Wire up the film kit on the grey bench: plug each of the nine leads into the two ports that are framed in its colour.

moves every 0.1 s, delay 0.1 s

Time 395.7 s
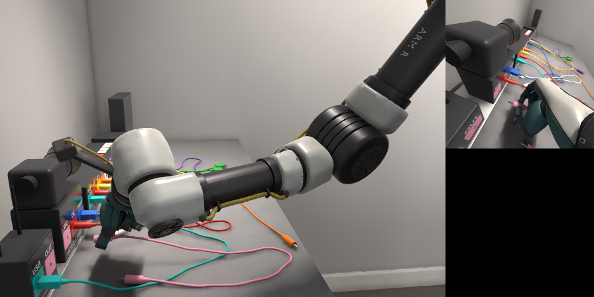C516 R447578384462593497491500600000t519536607i518556609m506545562r490543556l478542551e545533381

R488499501
R494498500
R498498500
R500498500
hold
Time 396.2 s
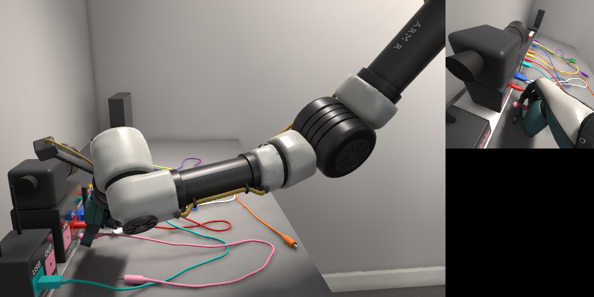C516 R442579385463593497491500600000t519536607i518556609m506545563r490543556l478542551e542531378

hold
hold
hold
R502497499
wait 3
R499497500500501500500
R497497500500502499500
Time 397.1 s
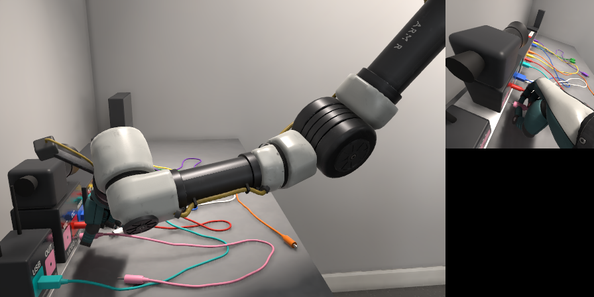C516 R443579384463593497491500600000t519536607i518556609m506545563r490543556l478542551e542531378

R497497499
R497498499
R497498499
R497498499
R496497499
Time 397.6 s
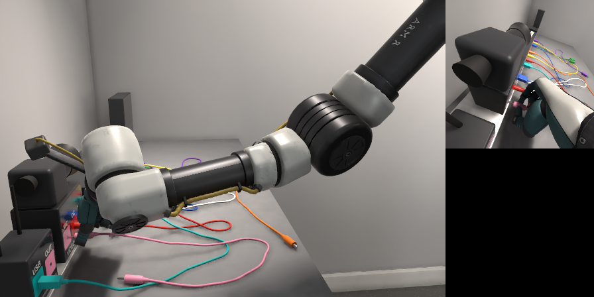C516 R440578384464593497492500600000t518536607i518556609m506545563r490543556l478542551e539529376

R495497499
Rt503521486i505480486
R498498498t504523483i506477483
Rt504526480i506475480
Rt505529477i507473477
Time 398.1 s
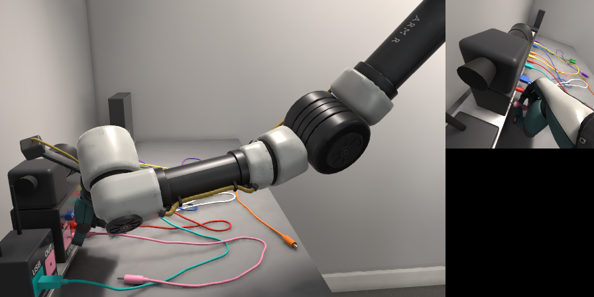C516 R439578384464593498493500600000t518536606i518556609m506545563r490543556l478542551e538528375

Rt505531474i508471473
Rt505532473i508470472
R499497499500500501500t506531473
R499498499i509468471
R498498499
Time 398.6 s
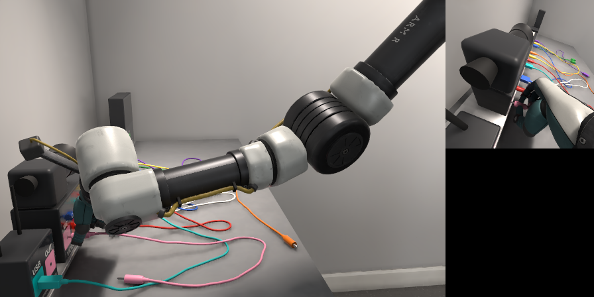C516 R439578384463593498493500600000t517538606i518558609m506545563r490543556l478542551e538529375

R496497498
R495497498
R494497498500500501500
R493497498
R493496497500501501500
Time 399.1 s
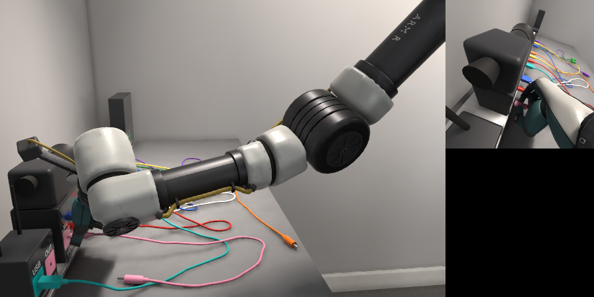C516 R438579384463593498493500600000t517539606i518559609m506545563r490543556l478542551e537528373

R492495497
R492495497
hold
R495495498
hold
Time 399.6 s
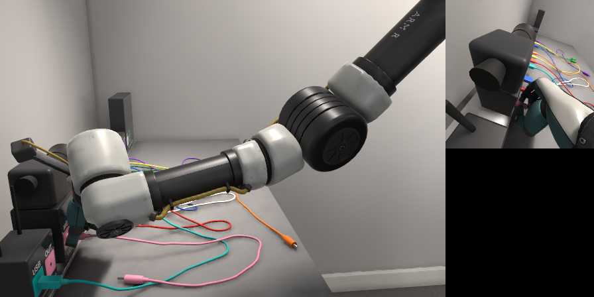C516 R437579383463593498494499600000t517539606i518559609m506545563r490543556l478542551e535526371

hold
R498496499t503516489i504480488
R500497499500500500500t500499500i500499500
R501497498t500498500i500502500
Rt500496500i499505500
R501496498t500493501i499505499m500499503r500499502l500499501
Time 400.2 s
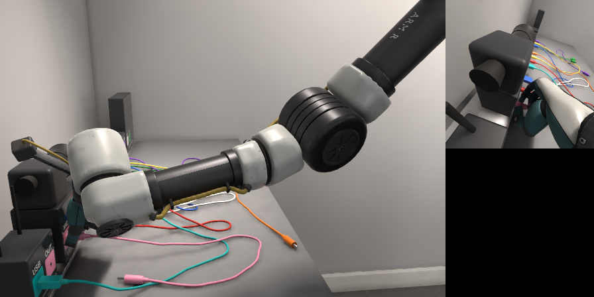C516 R436579383463593498494500600002t517537606i518562609m506545563r490543556l478542551e536527372

R503493499t500496500i500501499m500499505
R506488500t500493500i499504499m500500506r500498506l501498505
R510484501t500496500i500502500m500500506r500499504l501499503
R518479497i500501499m500500506l501498504
R527477493500500501500r500498503l501498503
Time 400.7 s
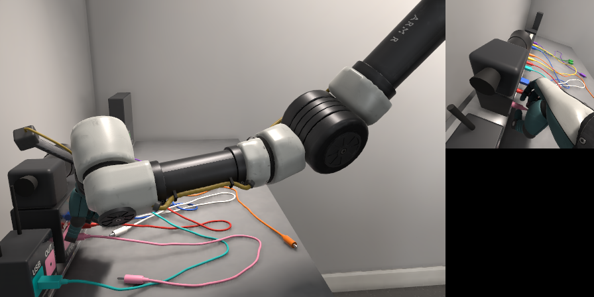C516 R440572383463593498494500600011t517529606i517566608m506544571r490541561l478540555e539529376

R538480487500500503500m500500503r500498504
R547485483500501504500l500500502
R551495480500501504500r500500502
R551504479499501504500l500501501
R546516481499501504500r500501501l501500501
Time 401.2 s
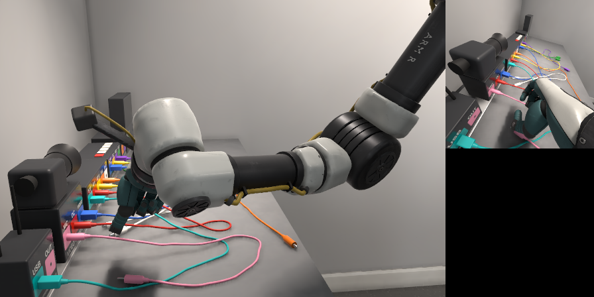C516 R464568374456590498495500600011t517528607i517566607m506544574r490539565l478539558e558540382

R538524485500501503500l501500501
R525524490
R515519494500500501500
R507510497
hold
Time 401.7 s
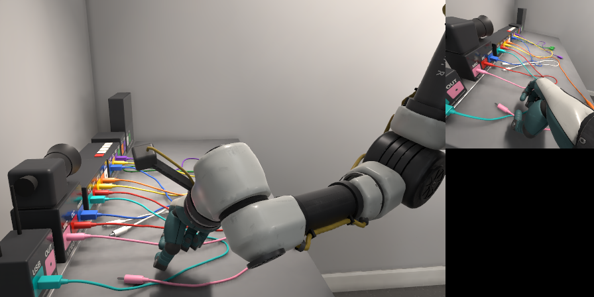C516 R476578369453588499496499600011t517528607i517566607m506544574r490540566l479539559e571544379

R501499499
hold
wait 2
R495501499500503500500t500502499i500498500
R487505499500506500500t501507498i501494498m500500498r500500498l500501499
R480511498500510500500t501503499i501497499m500499500r500500499l500501500
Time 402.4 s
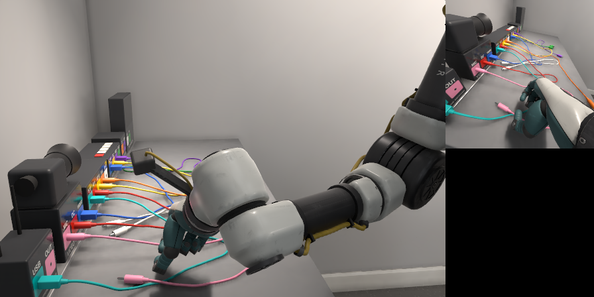C516 R473580369453588500500500600008t517530606i518564607m506544574r490540566l479539559e568544376

R476515497500512500500t500499501i500501501m500500501r500500501l500500501
R481516497500509501500r500500501
R490515498500505501500i499502501
R498511500t500499500
R501505500t500505500i500495500
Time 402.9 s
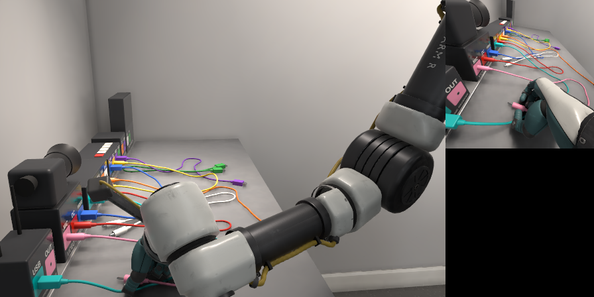C516 R465588368453588507514500599010t517530607i518565608m506544574r490540566l479539560e559541368

R502502500
Ri501495500
Ri501495500
Ri501495500
Rt499502499i500495500
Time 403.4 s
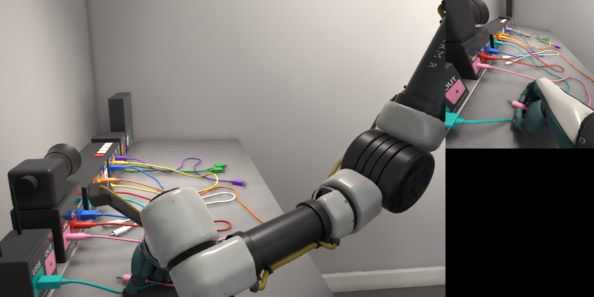C516 R465589368453588507514500599002t518533607i519558608m506544574r490540566l479539560e559541368

Rt500511493i502488493m500500498r500500499l500500499
Rt502525483i505478482m500500497r500500497l501500497
Rt505533474i508472473m500500497
Rm500500497r500500497
Rm500500497r500500497l501500497
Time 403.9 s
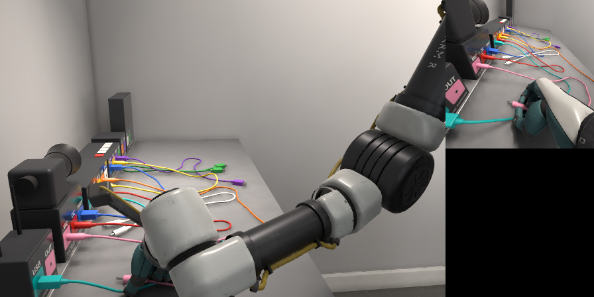C516 R465589368453588507514500599000t518536606i518557608m506544571r490540563l479539557e559541368

R501497500i508470473m500500497
R501495500m500500497r500500497
R501489500500500500500t504529476i508469474m500500497r500501497l500500498
R501483500t504525480i507471478m500500497l500500498
R500480499t503522484i506474482m500500497r500501497l500500498
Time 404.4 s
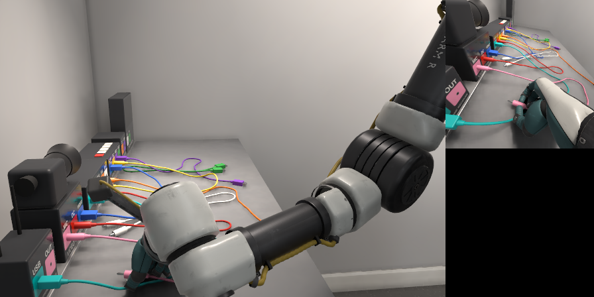C516 R465585369453588507514500599000t518538606i518558609m507544566r490540559l479539553e559541369

R500480499t502518487i505477485m500500497r500501497l500501498
R500484500t501515490i504481488m500500497l500501498
R501489500i504481488m500501498
hold
Rr499502499l500501500
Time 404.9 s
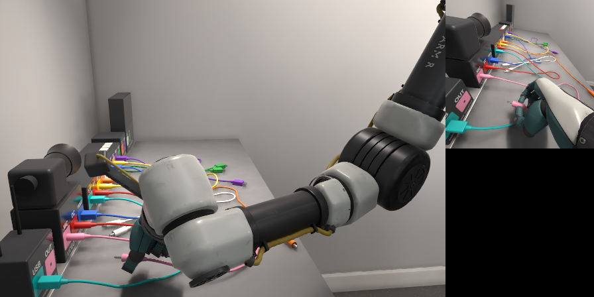C516 R465579368453588506514500599000t518536607i519557609m507545562r490541556l479540551e558541370

hold
hold
hold
hold
hold
R495497499497497499500
